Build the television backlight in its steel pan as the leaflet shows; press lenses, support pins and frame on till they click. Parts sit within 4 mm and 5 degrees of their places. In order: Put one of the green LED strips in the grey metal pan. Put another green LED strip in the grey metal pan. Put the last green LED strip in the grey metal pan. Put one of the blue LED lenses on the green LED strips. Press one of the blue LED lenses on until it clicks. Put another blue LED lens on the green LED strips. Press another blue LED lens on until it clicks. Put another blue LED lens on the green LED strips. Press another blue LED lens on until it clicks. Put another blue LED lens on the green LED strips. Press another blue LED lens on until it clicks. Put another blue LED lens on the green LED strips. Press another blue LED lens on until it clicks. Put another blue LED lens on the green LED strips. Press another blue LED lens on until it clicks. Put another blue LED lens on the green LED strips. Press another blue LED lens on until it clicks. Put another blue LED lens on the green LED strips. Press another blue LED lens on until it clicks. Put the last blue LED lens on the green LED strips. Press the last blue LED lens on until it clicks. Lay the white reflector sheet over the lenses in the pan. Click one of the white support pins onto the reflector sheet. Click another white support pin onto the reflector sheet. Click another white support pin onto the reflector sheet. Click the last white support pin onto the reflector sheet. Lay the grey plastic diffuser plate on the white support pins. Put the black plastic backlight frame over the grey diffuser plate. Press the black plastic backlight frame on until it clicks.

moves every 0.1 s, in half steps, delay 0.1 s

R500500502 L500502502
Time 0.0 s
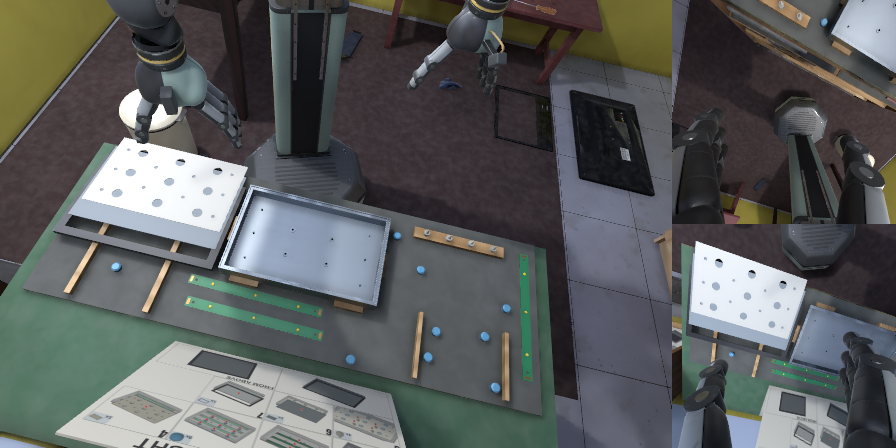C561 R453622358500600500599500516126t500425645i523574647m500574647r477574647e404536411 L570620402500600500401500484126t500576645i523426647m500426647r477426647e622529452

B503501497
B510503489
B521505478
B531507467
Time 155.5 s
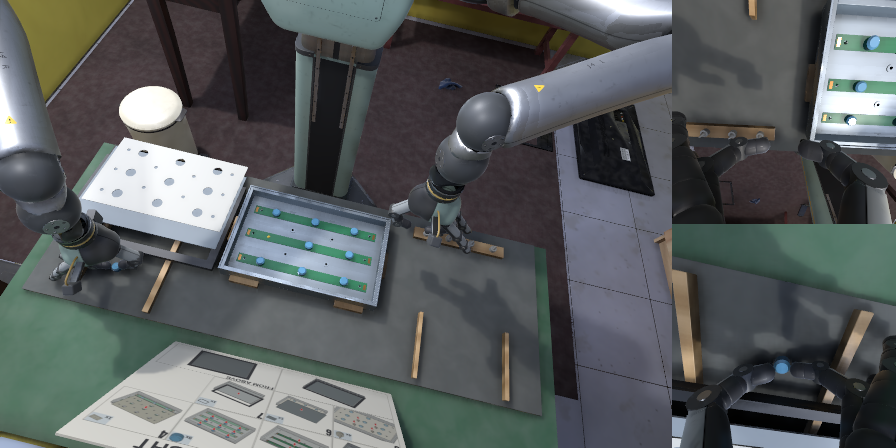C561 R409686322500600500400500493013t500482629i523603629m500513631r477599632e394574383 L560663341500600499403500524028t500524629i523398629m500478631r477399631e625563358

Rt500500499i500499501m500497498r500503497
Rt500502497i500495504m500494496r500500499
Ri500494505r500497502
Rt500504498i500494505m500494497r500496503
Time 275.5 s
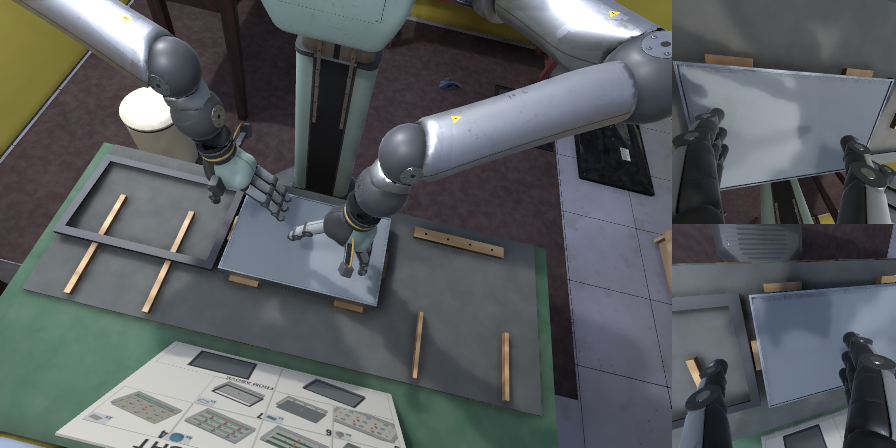C561 R468664353523597494595477480126t500424645i523574647m500575647r477573646e390568388 L510663330478597504405478521126t500576645i523426647m500426647r477426647e593564340

R394500522499500503500e436498582 L399500524497500497500
R396500523499500503500e445502582 L401502525497500497500
R395498521498502505500e451502581 L399500524497500497500
R394500522e458504582 L399502524497500497500
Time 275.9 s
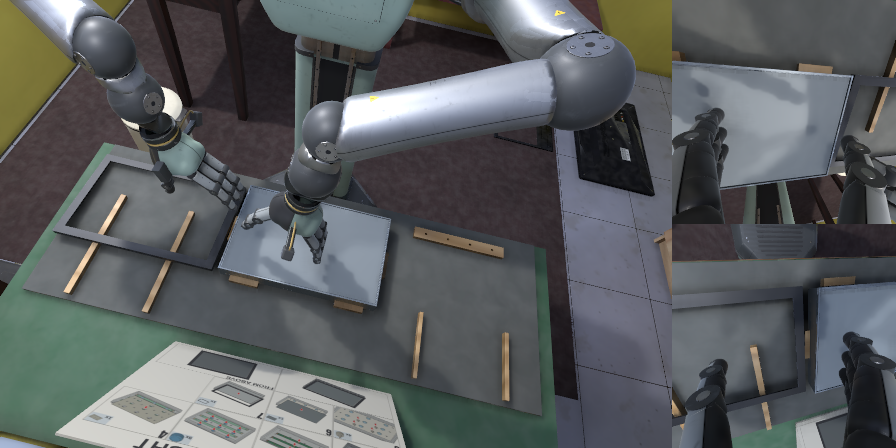C561 R447664357521597493595478480126t500424645i523574647m500575647r477573646e379568403 L490663334480598502404480522126t500576644i523426647m500426647r477426647e576564337

R393502522499500503500e462506585 L401500523497500497500
R395500521497500503500 L403500524497500497500
R398502522 L403500524
R406508520500500504500 L403502524497500499500
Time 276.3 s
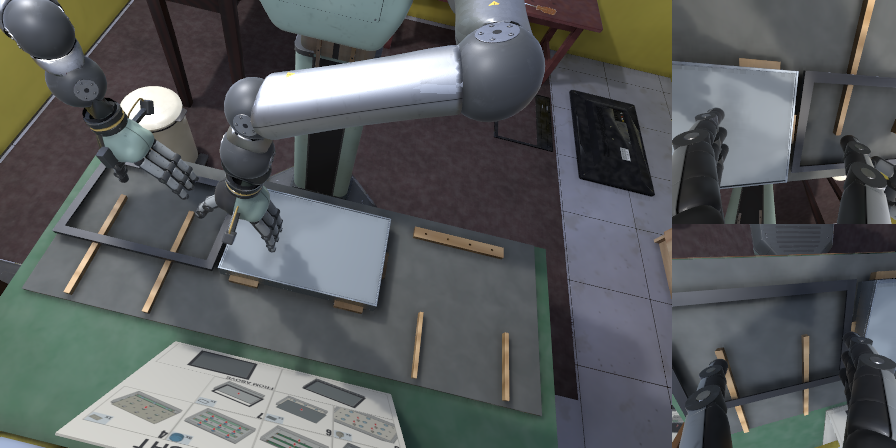C561 R421664362520598492596479480126t500424645i523574647m500575647r477573646e369571427 L465663340483599500404483522126t500576644i523426647m500426647r477426647e546565339

R417514515500502504500 L411502521497500497500
R443530510 L436512514
R473540508499500503500 L465522509497500499500
R495528502 L489518505498500501500
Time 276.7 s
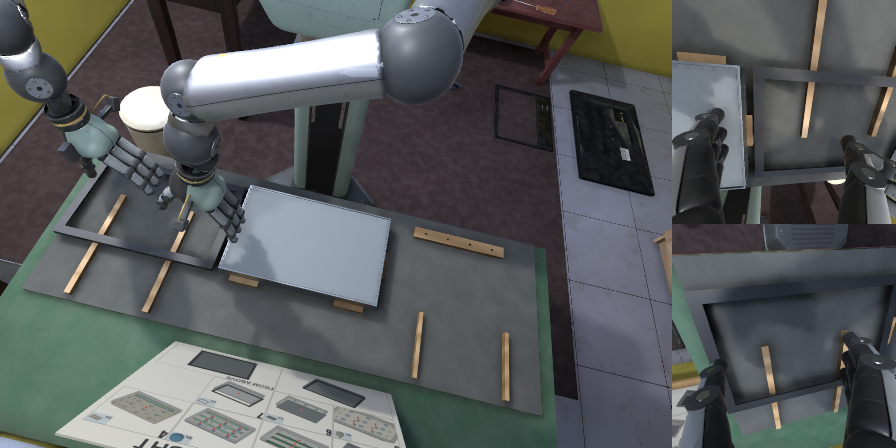C561 R407669364518598491596480480126t500424645i523574647m500575647r477573646e367574434 L451665344485599499403486522126t500576644i523426647m500426647r477426647e532567344

L501506502
hold
hold
R502520499
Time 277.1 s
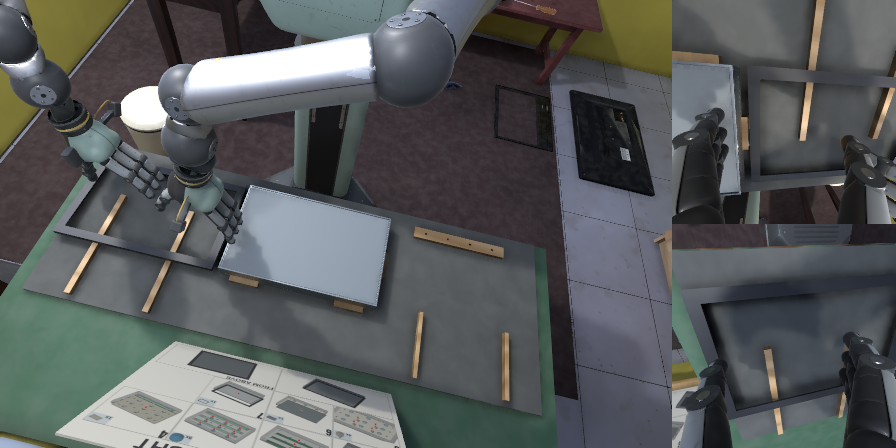C561 R407671364517598491596481480126t500424645i523574647m500575647r477573646e367575434 L450667344485599499404485522126t500576644i523426647m500426647r477426647e530568345

R504538494500498500500
R500540496e505504478
R492530497e503502488
R483516501
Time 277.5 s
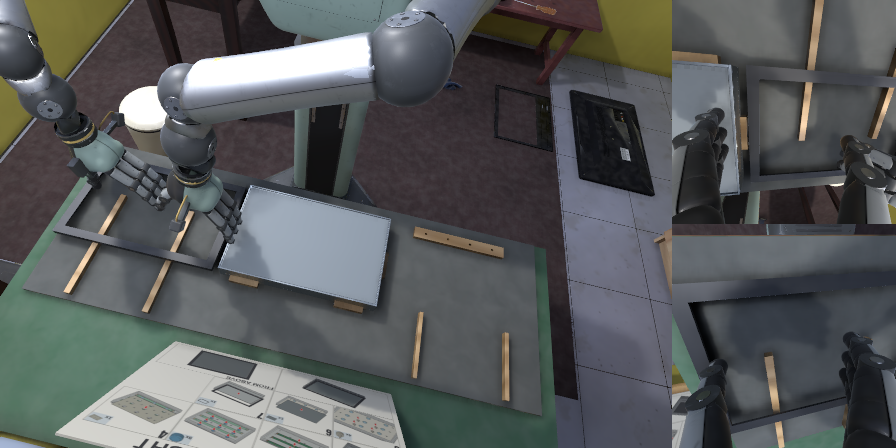C561 R407678363518598492596481481126t500424645i523574647m500575647r477573646e368576431 L450667344485599499404485522126t500576644i523426647m500426647r477426647e530568345

R475506509
R474500510
R475500507
R484500503
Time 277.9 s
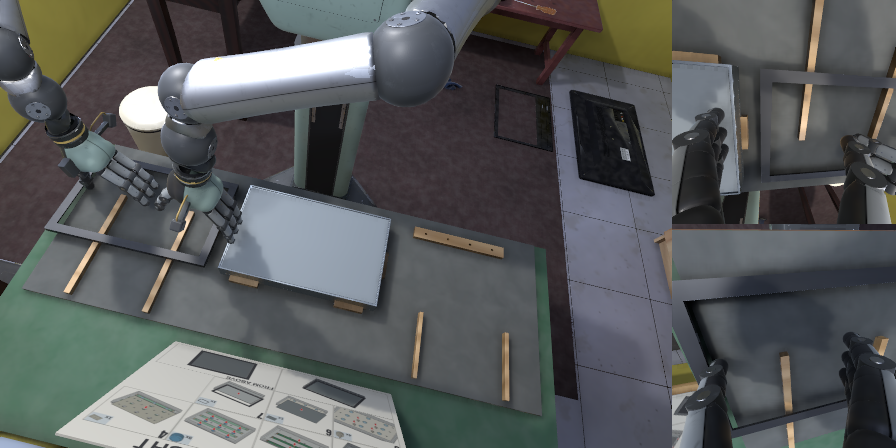C561 R401679364518598491596481481126t500424645i523574647m500575647r477573646e367577434 L450666344485599498404485522126t500576644i523426647m500426647r477426647e530568345

R496500502 L500502500
R505492502 L491502504
R508482503 L479500507
R501472506 L474500510
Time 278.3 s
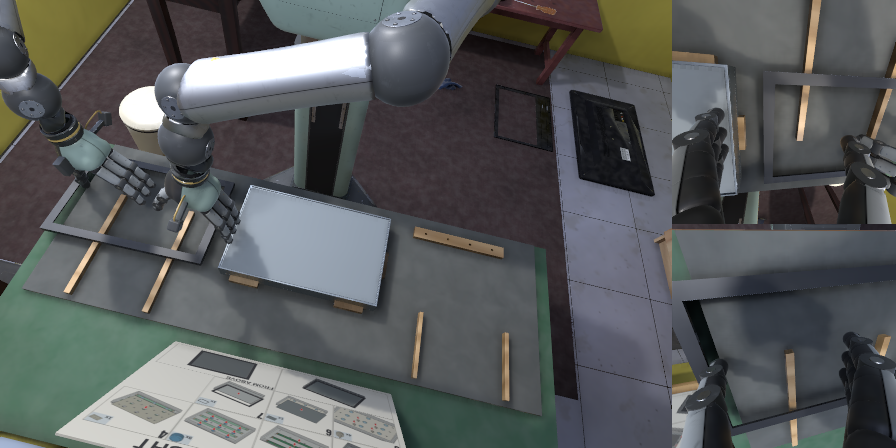C561 R400678364518598491596481481126t500424645i523574647m500575647r477573646e367577435 L448667344485599499404485522126t500576644i523426647m500426647r477426647e529569346

R492468510 L472502511
R479476516 L474502510
R470486522 L477504508
R469494523 L483514506498500501500
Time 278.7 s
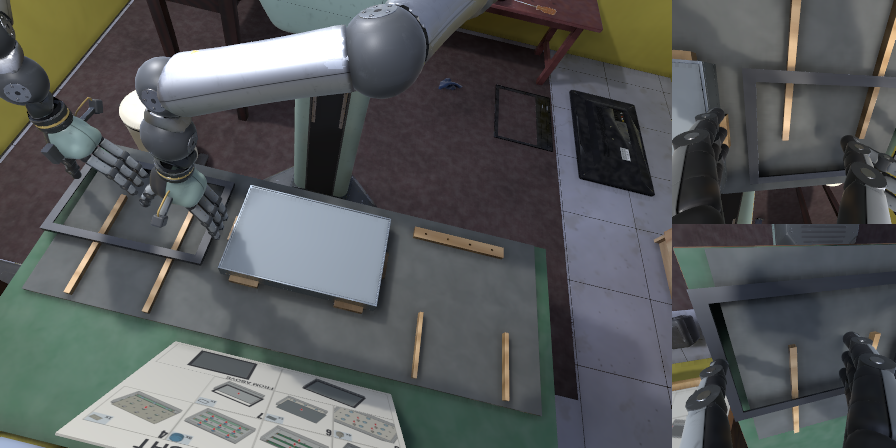C561 R396672367518598491596481481126t500424645i523574647m500575647r477573646e366576442 L441667346485599499404486522126t500576644i523426647m500426647r477426647e522570350

R473496519 L491520504
R487498510 L499514503
hold
hold
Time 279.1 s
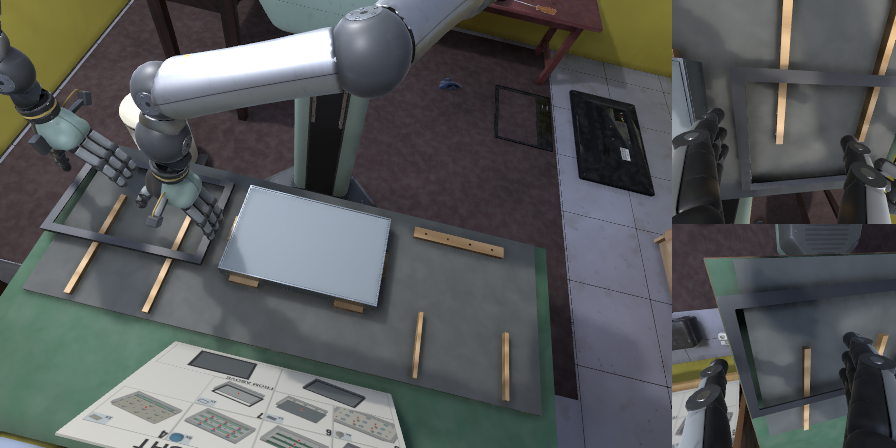C561 R392671370518598491596481481126t500424645i523574647m500575647r477573646e366577445 L439670346485599498404486522126t500576644i523426647m500426647r477426647e520572350

hold
hold
hold
R499514503500498500500 L502516504500498500500
R496528502 L504528505500496500500
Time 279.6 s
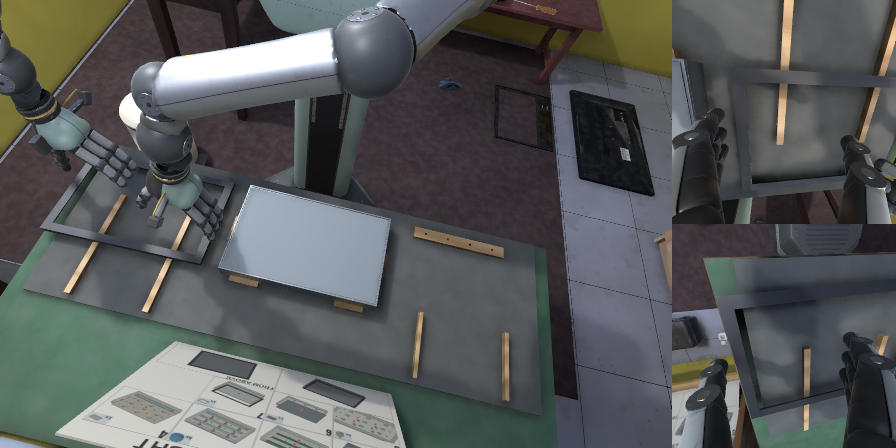C561 R392671370518598491596481481126t500424645i523574647m500575647r477573646e366577445 L439670346485599498404485522126t500576644i523426647m500426647r477426647e520572350

R498532501501498502500 L504532505
R498528501 L504528505
R500524500 L503526503
R501520502 L503522501
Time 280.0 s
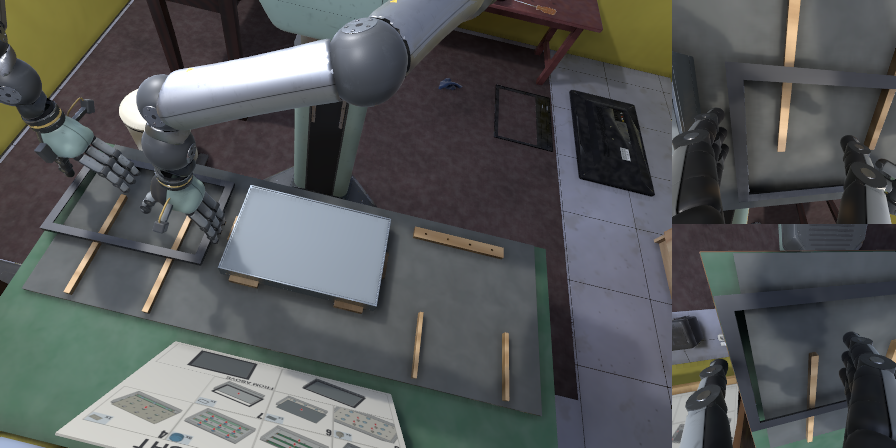C561 R391677370517598492597482482126t500424645i523574647m500575647r477573646e366578443 L440676347485599498403486520126t500576644i523426647m500426647r477426647e519576351

hold
R503502501
hold
hold
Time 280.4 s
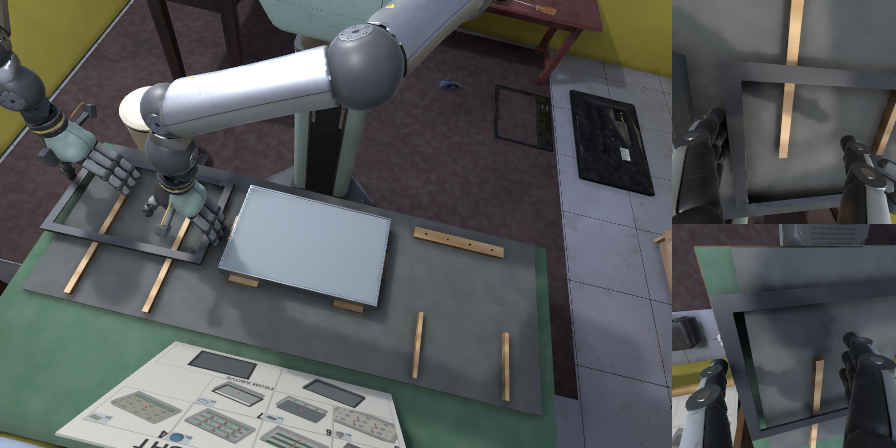C561 R391680370517598492597482482126t500424645i523574647m500575647r477573646e366578442 L440678347485599498403486521126t500576644i523426647m500426647r477426647e519577351

hold
hold
L503502501
R503500501
L503502503
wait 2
R506500499 L499500503
R513500499 L493500503
R515502500 L491500504
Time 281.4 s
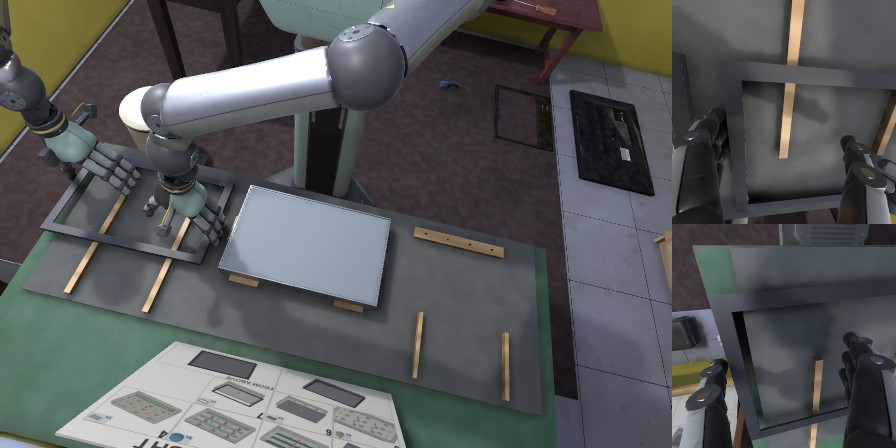C561 R391680370517598492597482482126t500424645i523574647m500575647r477573646e366578442 L440679347485599498403486520126t500576644i523426647m500426647r477426647e519578351

R513502501 L491500504
R511500500 L493500503i500501500
R506498499t500504501 Lm500502501
R504490500t500506502 L499490503i500503501
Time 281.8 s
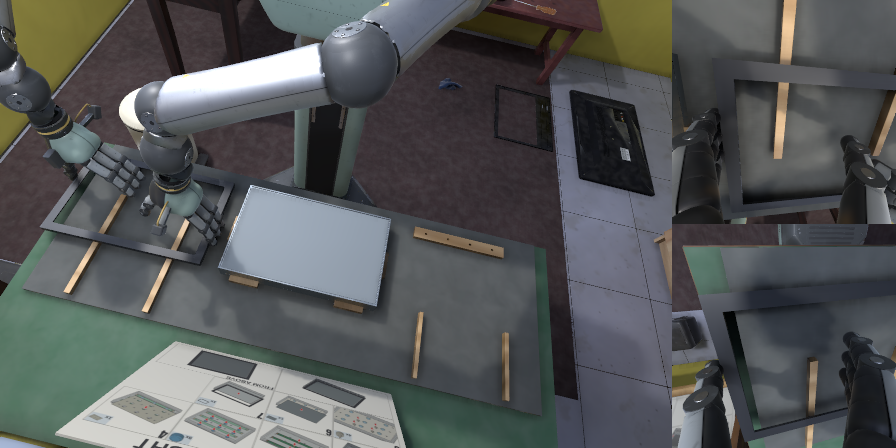C561 R393680369517598492597482482126t500420643i523574647m500575647r477573646e366578441 L438679347485599498403486520126t500576644i523424646m500424645r477424646e517578352

R504480500t500507503 L500480504i500504502m500504502r500504502
R507476501t500507503 L500476504
R505480502t500508503 L498480505i500505502m500505502r500505502
R504488500t500509504 L498488505m500505502
